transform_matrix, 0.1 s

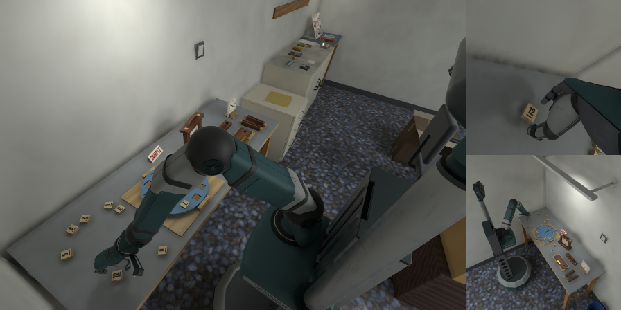R 485 373 42, 3 -3 -100, 73 69 0, 33, tips 15 14 124, 15 80 125, 6 44 74. Base. Camera 70 435 847, 34 -65 -68, -84 -54 9
matrix: -0.688 0.725 0.032 0.485 0.724 0.689 -0.033 0.373 -0.046 0.000 -0.999 0.042; gripper: 0.033; thumb: 0.015 0.014 0.124; index: 0.015 0.080 0.125; middle: 0.006 0.044 0.074
base: 0.000 0.000 0.000

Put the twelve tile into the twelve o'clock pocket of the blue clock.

matrix: -0.706 0.707 0.045 0.485 0.706 0.707 -0.039 0.374 -0.060 0.005 -0.998 0.041; gripper: 0.026; thumb: 0.015 0.020 0.124; index: 0.015 0.075 0.125; middle: 0.006 0.044 0.075
